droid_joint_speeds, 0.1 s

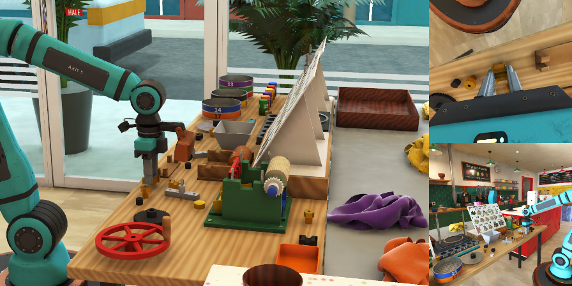R joints -3 -24 136 0 67 10, 390 16 809, 0 0 -100, 13 99 0, 27. Base. Camera 783 -1575 1414, -13 95 -30, 99 14 1

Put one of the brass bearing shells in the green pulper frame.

[0.00, -0.03, -0.17, 0.00, 0.21, 0.00, 1.00, 0.000, 0.000, 0.00]
